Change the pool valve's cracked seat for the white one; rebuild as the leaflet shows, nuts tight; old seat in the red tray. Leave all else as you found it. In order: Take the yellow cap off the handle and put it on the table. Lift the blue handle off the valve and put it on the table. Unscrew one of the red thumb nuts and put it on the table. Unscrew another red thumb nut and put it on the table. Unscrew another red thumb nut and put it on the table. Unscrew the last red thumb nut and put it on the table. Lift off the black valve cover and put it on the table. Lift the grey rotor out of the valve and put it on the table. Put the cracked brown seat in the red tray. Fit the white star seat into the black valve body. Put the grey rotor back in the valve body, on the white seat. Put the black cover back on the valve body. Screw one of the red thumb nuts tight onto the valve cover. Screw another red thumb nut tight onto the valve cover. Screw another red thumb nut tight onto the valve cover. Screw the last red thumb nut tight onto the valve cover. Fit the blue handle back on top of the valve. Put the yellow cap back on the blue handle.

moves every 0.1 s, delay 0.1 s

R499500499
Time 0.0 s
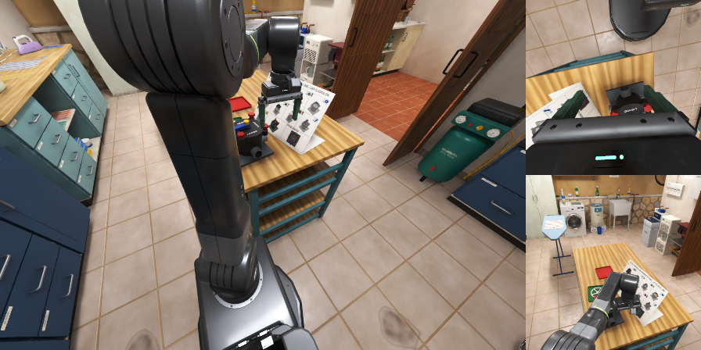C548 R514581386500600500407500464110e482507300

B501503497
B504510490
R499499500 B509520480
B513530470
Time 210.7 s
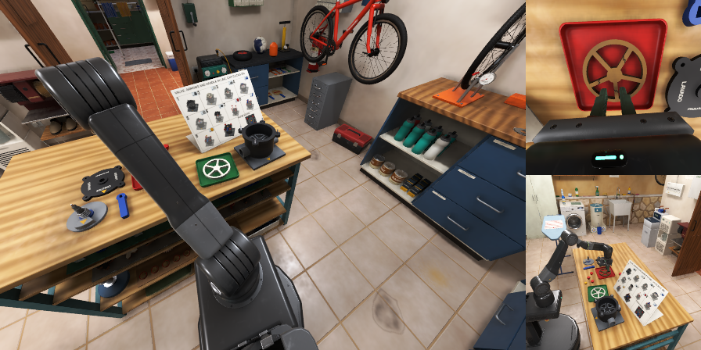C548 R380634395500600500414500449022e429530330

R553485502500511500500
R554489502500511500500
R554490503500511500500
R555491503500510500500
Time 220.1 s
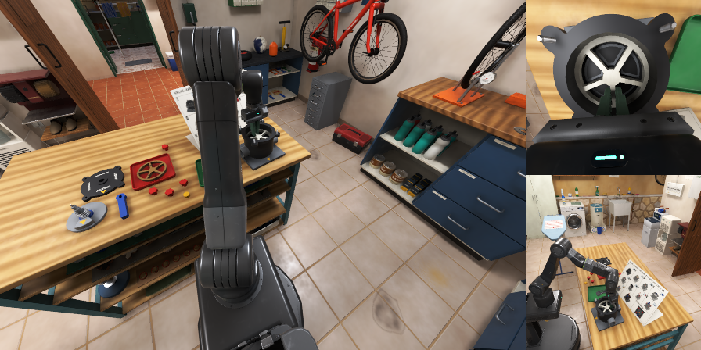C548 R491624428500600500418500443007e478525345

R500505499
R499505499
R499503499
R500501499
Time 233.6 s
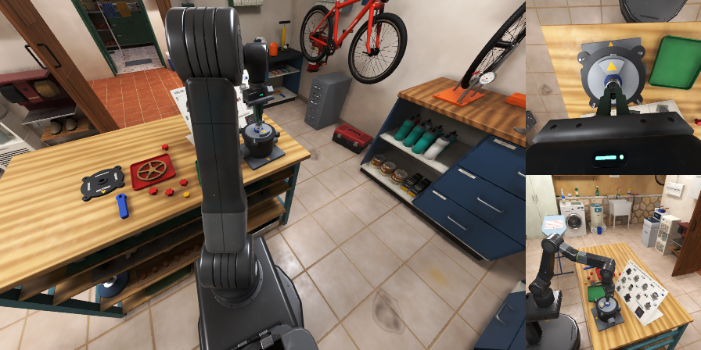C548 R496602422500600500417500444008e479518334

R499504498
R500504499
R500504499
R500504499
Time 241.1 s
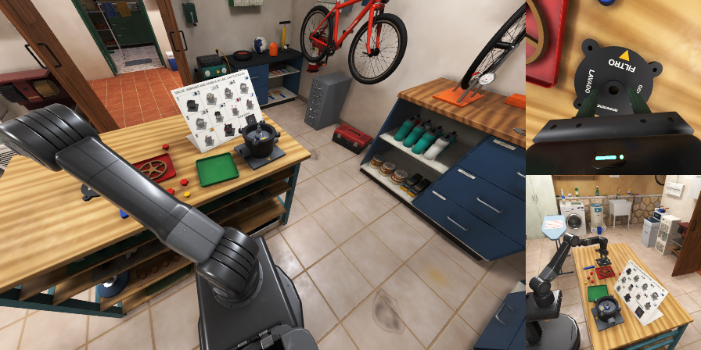C548 R330642372500600500446500416054e401551322

R501506499
hold
hold
R502499500500500500460
R502499500500500500460
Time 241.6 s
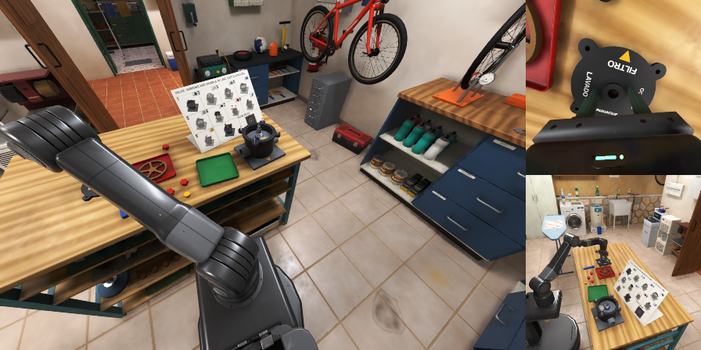C548 R330643372500600500446500416052e400551322

R501499500500500500460
R501499500500500500460
R501499499500500501490
R501499499500500501490
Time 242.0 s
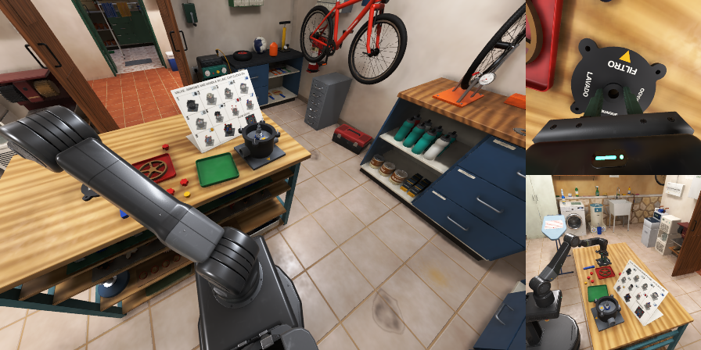C548 R330643373500600500446500416037e400551322

R501499499500500500490
hold
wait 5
R506487501
R514475504
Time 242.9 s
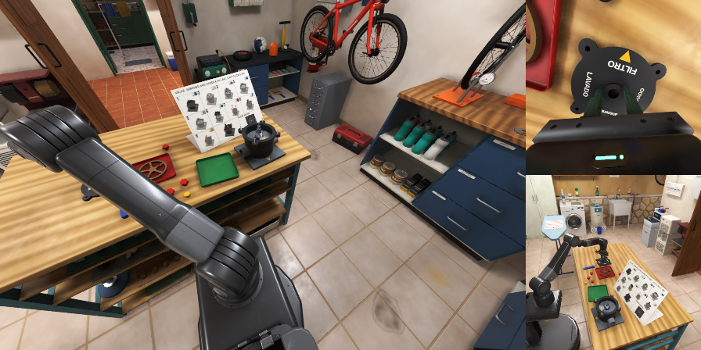C548 R331642372500600500446500416037e401550322

R528470508
R541472511
R548475513
R549478514
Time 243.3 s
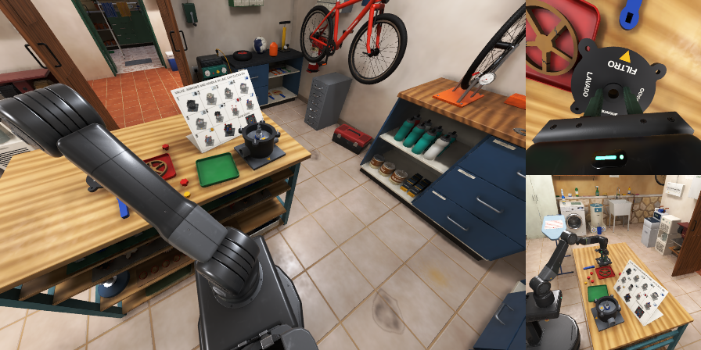C548 R346630377500600500446500416037e413538322

R549481514
R550482514
R550482514
R550482514
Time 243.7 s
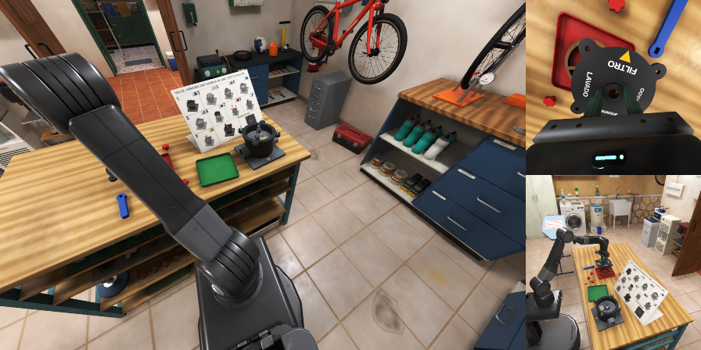C548 R370622384500600500446500416037e427528322

R550483514
R551484515
R551484515
R551485514
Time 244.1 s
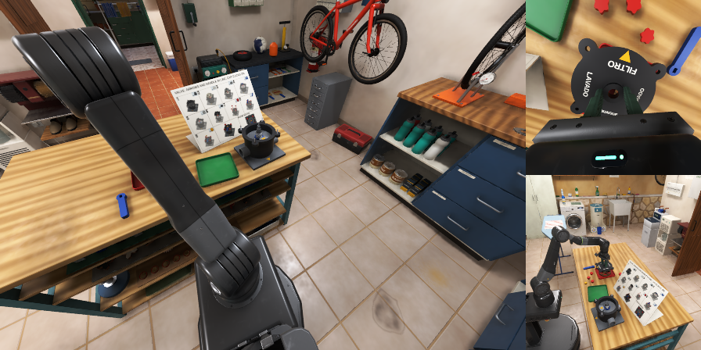C548 R389616390500600500446500416037e440521321

R550485514
R550485514
R550485514
R551486514
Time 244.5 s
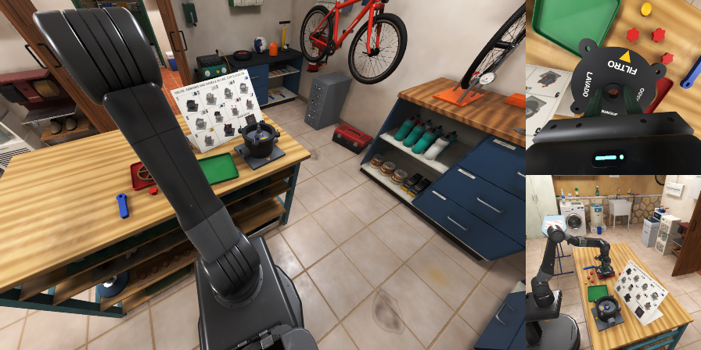C548 R413610397500600500446500416037e451516320

R551486515
R551487515
R551487514
R551488514
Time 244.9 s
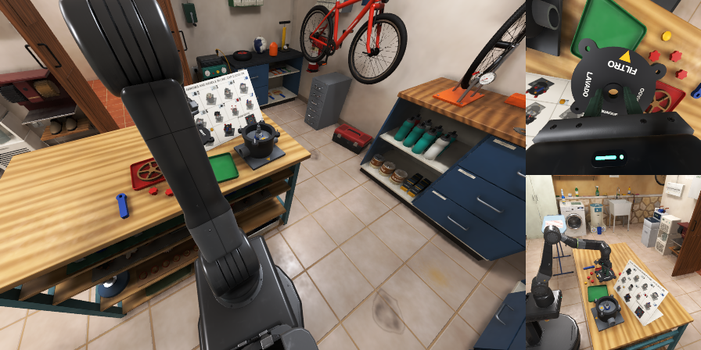C548 R432605403500600500446500416037e460514320

R550488514
R550488514
R551488514
R551489514
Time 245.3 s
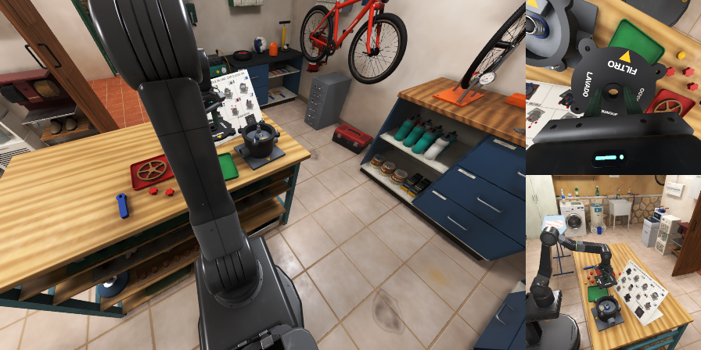C548 R454601409500600500446500416037e467513322

R551490515
R550491515
R551492514
R551493514
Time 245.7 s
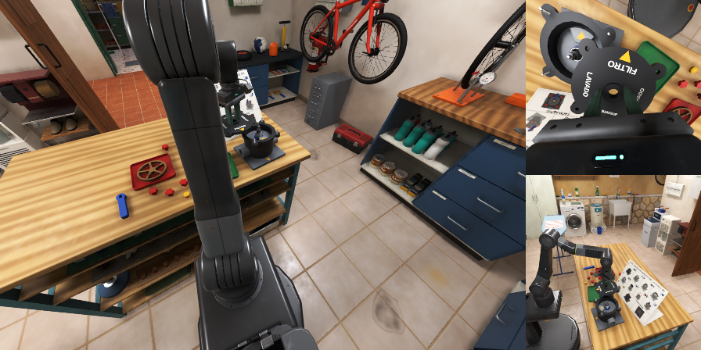C548 R477597416500600500446500416037e473515326

R550496514
R546501513
R531508507
R513513502
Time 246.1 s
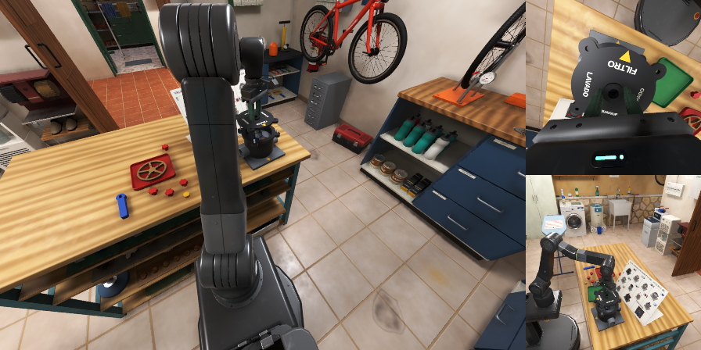C548 R495598421500600500446500416037e479517333

R502508500
R500502499
hold
hold
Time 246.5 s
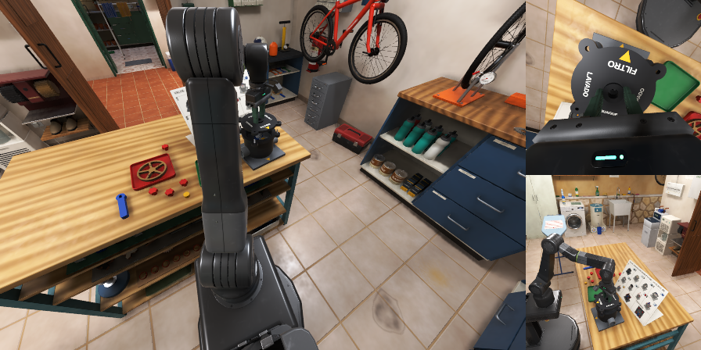C548 R496601422500600500446500416037e480518334

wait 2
R498498498
hold
R498499498
hold
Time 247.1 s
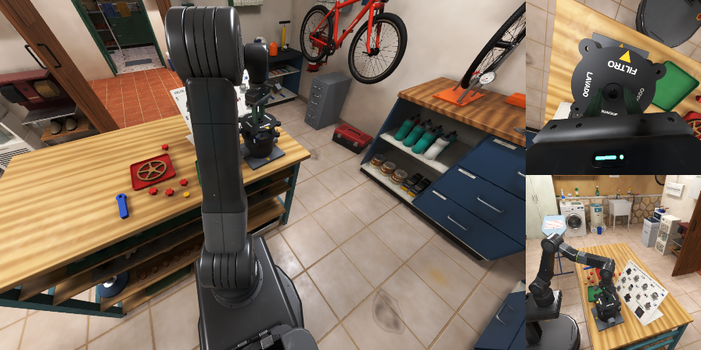C548 R496601421500600500446500416037e479518333

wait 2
R500499499
R500501499
R500503499
R500504498
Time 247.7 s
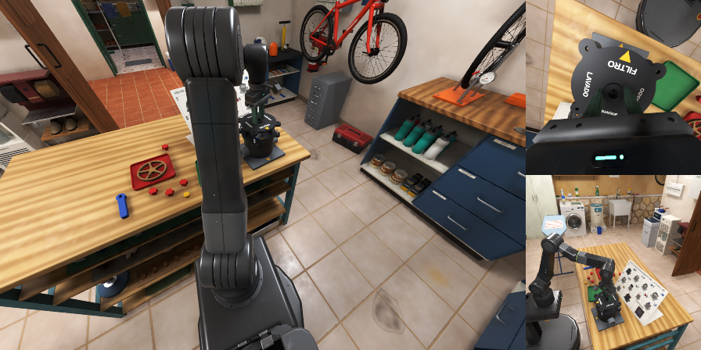C548 R496602421500600500446500416037e479518334

R500505498
R500504499
R500504499
R499504499
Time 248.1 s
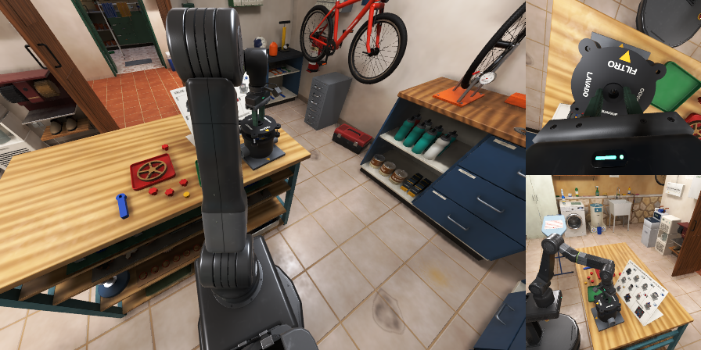C548 R496605421500600500446500416037e479518334

R499504499
R499504499
R500504498
R500504498
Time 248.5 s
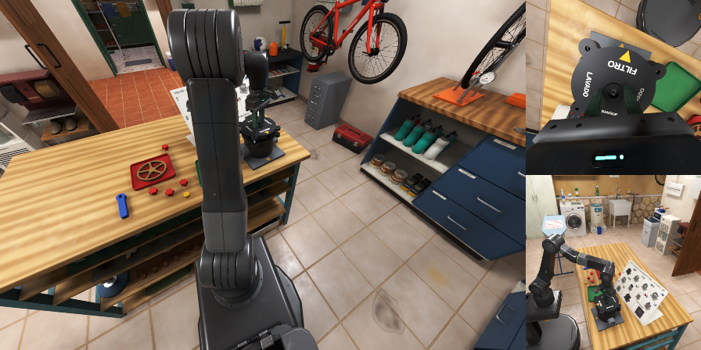C548 R496607421500600500446500416037e479519335

R500504499
R500504499
R500504499
R499504499
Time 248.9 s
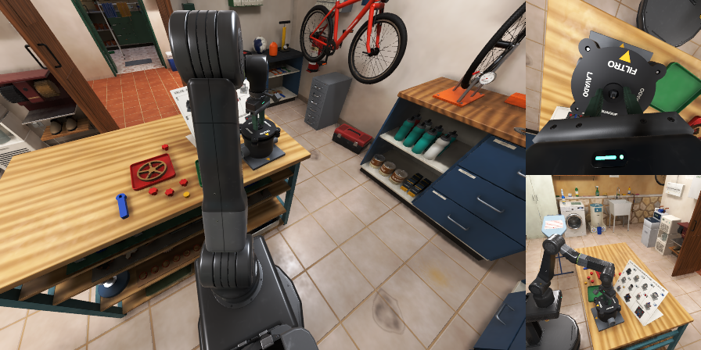C548 R496609421500600500446500416037e479519336

R499504499
R499504498
R500503498
hold
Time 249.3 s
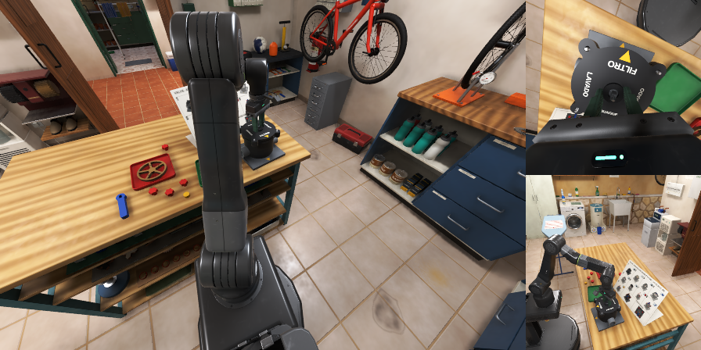C548 R496612421500600500446500416037e479519336

hold
hold
R500499499500500500517
hold
hold
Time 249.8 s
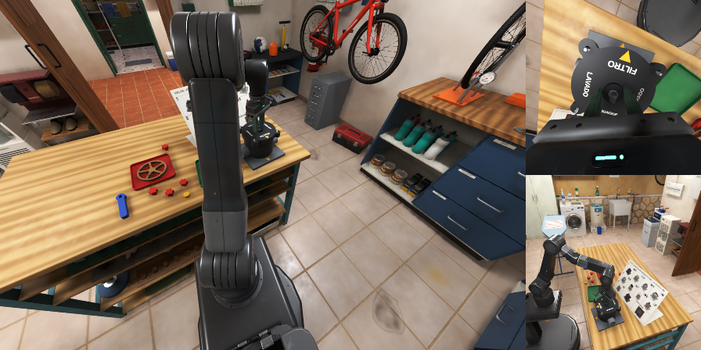C548 R496612421500600500446500416049e479519336

hold
hold
hold
R499488499
R498477498
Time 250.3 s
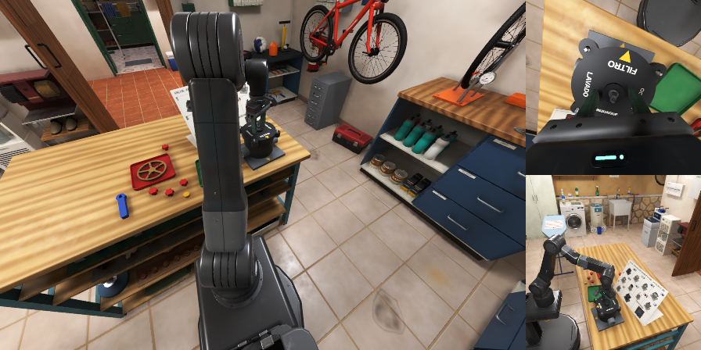C548 R496610421500600500446500416054e479519336

R495471495500501500500
R489472491500503500490
R475481482500505500500
R462493474500506500500
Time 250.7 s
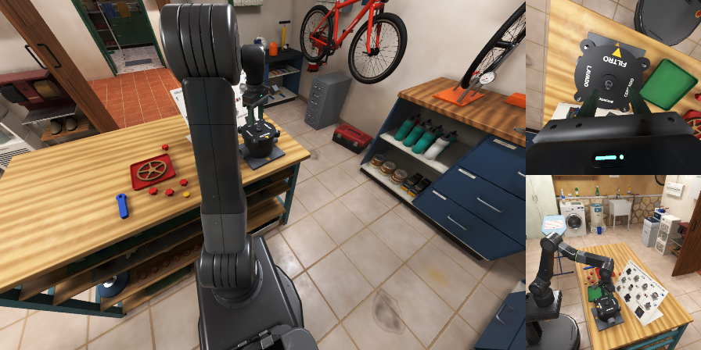C548 R488600416500600500441500419054e477516329

R456502470500507500500
R457508469500507500500
R458511470500506501500
R458513471500506501500
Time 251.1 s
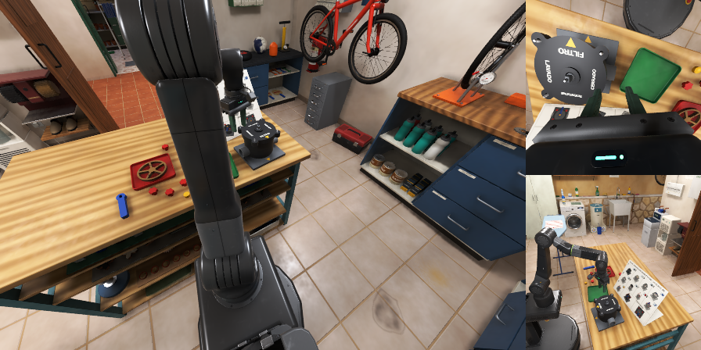C548 R469604403500600500433500425044e473512318

R458515471500507501500
R459516471499507500500
R460517471499507500500
R459518471500507501500
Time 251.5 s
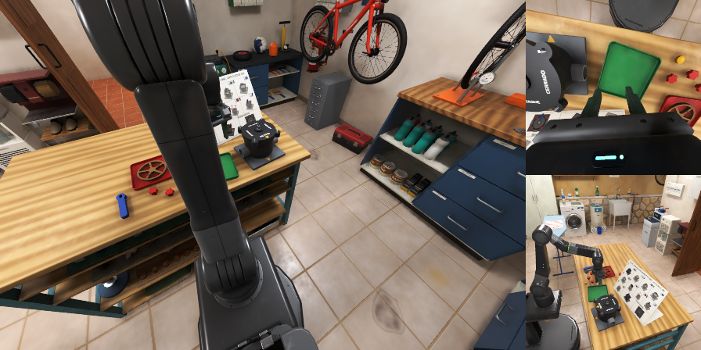C548 R451611391501600500426500433044e469510312

R460519472500507501500
R461520472500506501500
R461521472500506501500
R461521472500507500500
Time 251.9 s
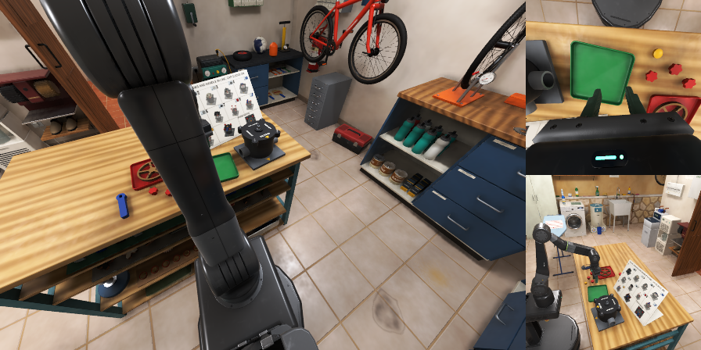C548 R434620379500600500419500441044e464510308

R461523473500507500500
R463524475500506501500
R471524479499506501500
R479521485499505501500
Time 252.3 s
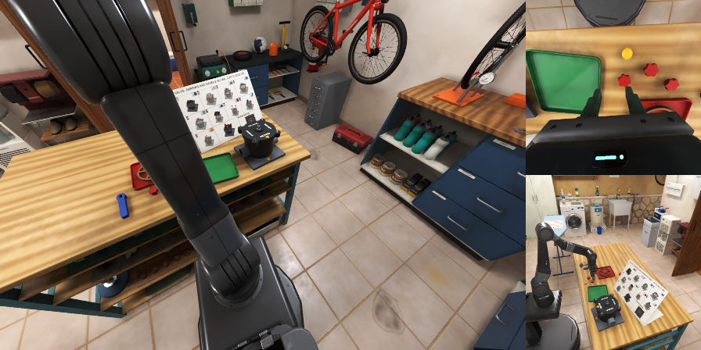C548 R421629370501600500415500448044e456511309

R489513492
hold
hold
hold
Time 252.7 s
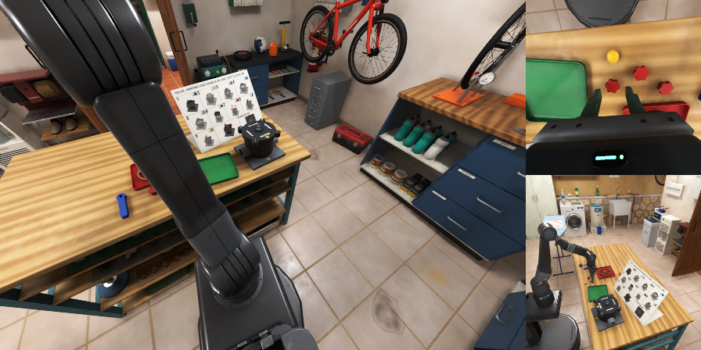C548 R418633368500600500413500450044e454512310

hold
hold
hold
R501500501
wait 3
